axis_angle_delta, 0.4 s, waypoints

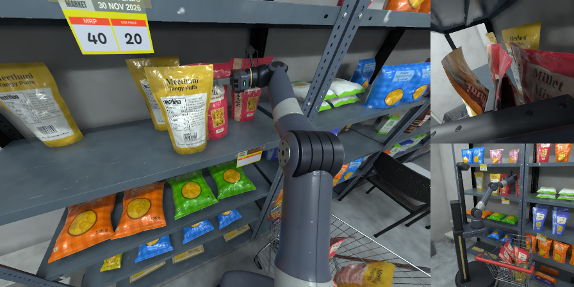R 560 312 1473, -23 97 -11, 97 23 0, 2. Base. Head 13 38. Camera 26 174 1616, 77 18 -61, 23 -97 0

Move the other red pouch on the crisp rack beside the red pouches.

position: 0.9 -1.2 -0.5; rotation: 0.92 0.39 0.03 0.2; gripper: 0.0
base: 0.0 0.0 0.0
head: -0.1 0.0
